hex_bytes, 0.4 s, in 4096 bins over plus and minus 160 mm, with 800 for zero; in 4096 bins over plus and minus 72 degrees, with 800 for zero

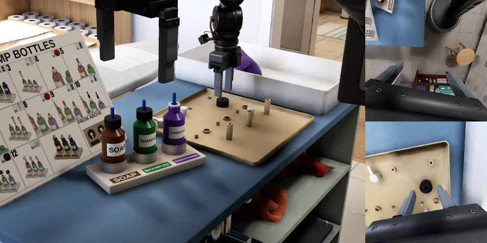R 134 595 1588, 0 100 -1, 52 0 86, 53. L -57 245 752, 0 100 0, 71 0 -71, 110. Base. Camera 650, 1 40 91, 100 -3 0

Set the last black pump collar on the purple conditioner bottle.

8008068377FA8057FC851800800800800800800000800800800
